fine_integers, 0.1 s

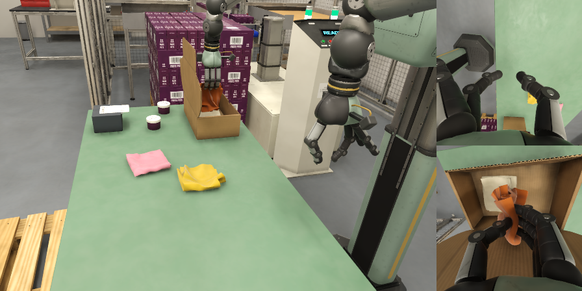R 572 -422 176, 0 -11 -99, 0 99 -11, 0, tips 0 -3 141, 23 12 147, 0 15 148, -23 12 147. L 474 295 240, -1 1 -100, 100 1 -1, 24, tips 0 22 145, 23 -103 129, 0 -20 147, -23 -102 129. Base. Camera 874 817 587, -24 -84 -48, -97 25 4
57222,-42188,17587,76,-31355,1654,0,0,-259,14082,2303,1167,14653,0,1462,14817,-2303,1173,14681,47445,29488,24034,-22004,-22271,-21,2410,0,2194,14506,2303,-10293,12892,0,-1987,14655,-2303,-10243,12915,0,0,0

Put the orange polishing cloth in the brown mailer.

57179,-45039,15857,61,-31376,1907,0,0,38,13931,2303,1143,14649,0,987,14663,-2303,1133,14671,47443,29494,24031,-22003,-22271,-18,2405,0,2221,14533,2303,-10289,12903,0,-1969,14656,-2303,-10271,12889,-9,2,2
